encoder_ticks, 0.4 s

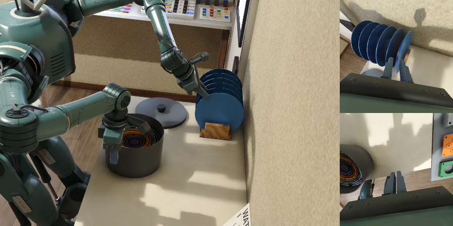R joints 115 69 -117 129 -85 82 -122, 343 -270 184, -1 0 -100, 0 -100 0, 5. L joints 110 17 -124 92 -115 73 -91, 592 140 190, 58 34 -74, 21 -94 -27, 18. Torso joints 411. Base. Camera 518 -1336 1081, -2 83 -56, 99 8 8
3356,2830,720,3519,1082,2984,658,5,3295,2240,633,3096,744,2881,1015,18,411,0,0,2048

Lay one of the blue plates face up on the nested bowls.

3356,2830,720,3519,1082,2984,658,7,3270,2236,623,3063,730,2863,1012,18,411,0,0,2048
